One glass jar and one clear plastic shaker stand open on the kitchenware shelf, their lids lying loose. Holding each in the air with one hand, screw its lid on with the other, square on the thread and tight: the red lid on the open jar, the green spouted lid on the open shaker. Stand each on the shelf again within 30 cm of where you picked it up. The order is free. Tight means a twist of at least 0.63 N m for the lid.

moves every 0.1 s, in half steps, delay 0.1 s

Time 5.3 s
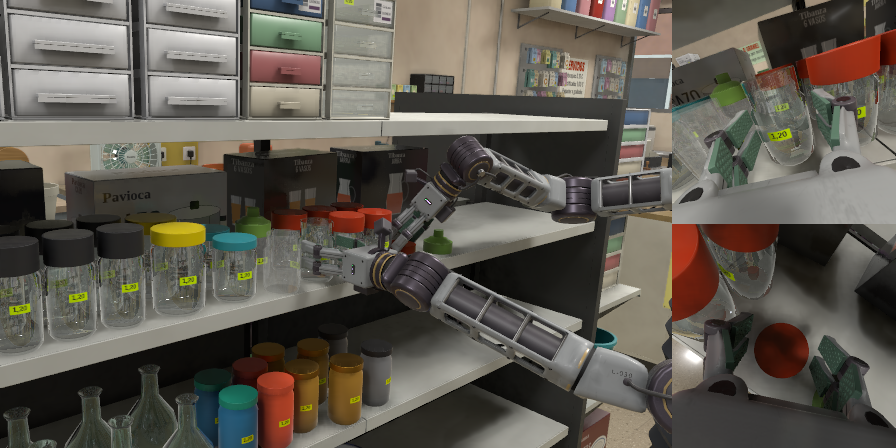C513 R537578581445579528545500589084e649560620 L496572531432499573573500568077e622594441

R494510502
L501496502
hold
R503494497501500502476 L506494498499500498482
hold
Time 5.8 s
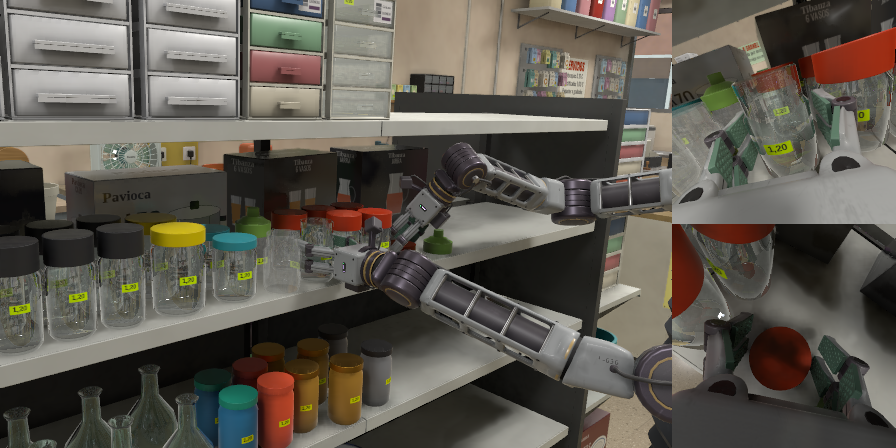C513 R536580582445579528545500589084e649560620 L494572534432500573573500568078e621592443

R501498497500500500500
hold
hold
hold
hold
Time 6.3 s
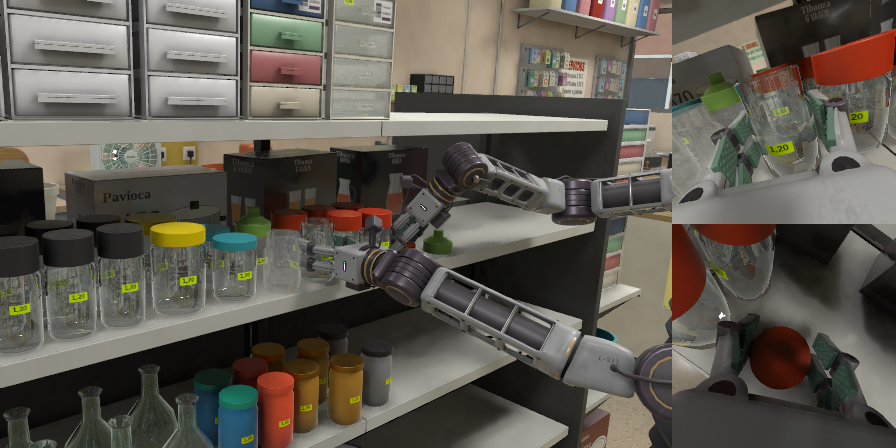C513 R536580582445579528545500589071e649560620 L494572534432500573573500568068e621592443

hold
R513484490500496500500 L512488488
R526470480500490500500 L521478478
R543468468500478500500 L534476463501500502500
R557476460500470500500 L545482454
R559482455500466500500 L555490446
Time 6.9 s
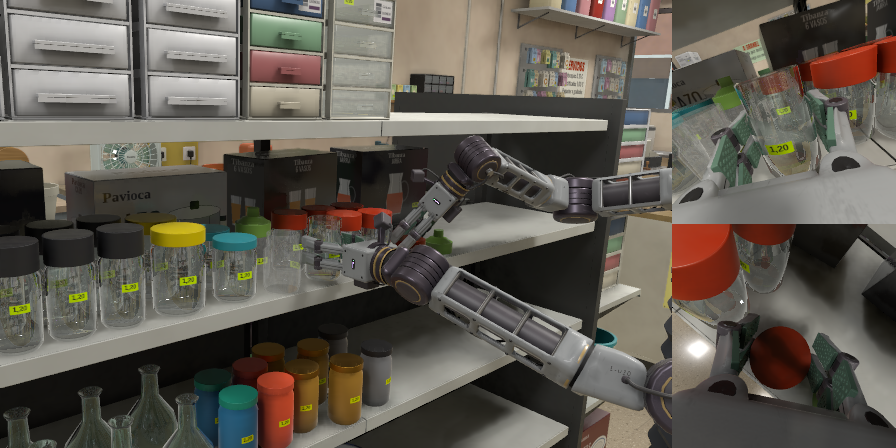C513 R544575576441578520532500595071e654560625 L500570527431501573573500569068e625598436

R552488449500464500500 L563492444
R540494446499464498500 L578494458
R530498443499464498500 L590502476e563548479
R521504443500462500500 L587530495
R514510442500464500500 L572558506
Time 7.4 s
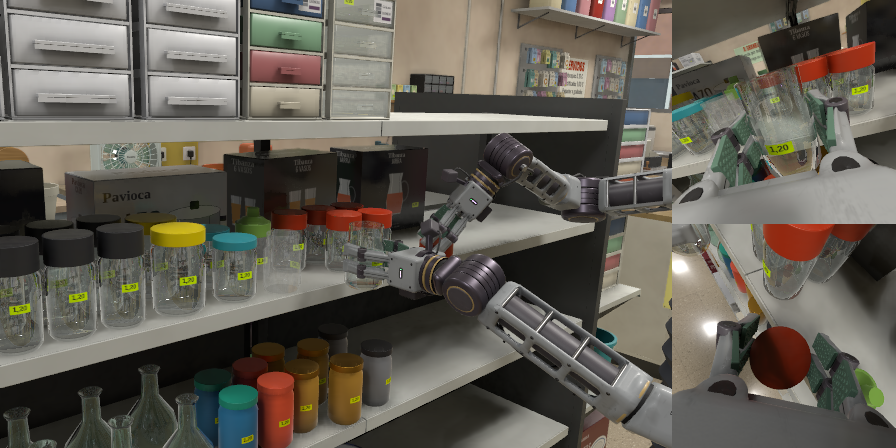C513 R554574563438579501501500600071e658560629 L518571518431500573573500569068e637608428

R507514440500464500500 L560578513
R501518441500464500500 L552586514
R498524446498464501500 L552588514
R497526449498466501500 L556584513
R499526452498468501500 L561578510
